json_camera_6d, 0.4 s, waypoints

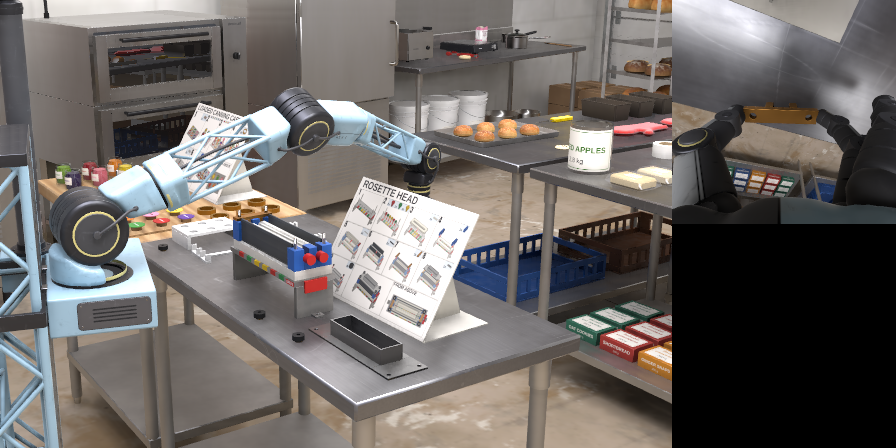R 209 91 2513, -2 95 30, -75 -21 62, 93, tips 0 -63 176, 30 116 164, 0 53 178, -30 116 164. Base. Camera 841, 0 -96 -29
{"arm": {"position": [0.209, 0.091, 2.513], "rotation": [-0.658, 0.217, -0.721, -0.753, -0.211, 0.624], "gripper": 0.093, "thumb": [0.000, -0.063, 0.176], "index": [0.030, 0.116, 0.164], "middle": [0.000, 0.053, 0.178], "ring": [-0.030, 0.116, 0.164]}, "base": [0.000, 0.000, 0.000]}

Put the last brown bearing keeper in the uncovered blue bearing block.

{"arm": {"position": [0.207, 0.039, 2.495], "rotation": [-0.712, 0.202, -0.673, -0.702, -0.226, 0.675], "gripper": 0.078, "thumb": [0.000, -0.039, 0.175], "index": [0.030, 0.104, 0.172], "middle": [0.000, 0.020, 0.172], "ring": [-0.030, 0.104, 0.172]}, "base": [0.000, 0.000, 0.000]}
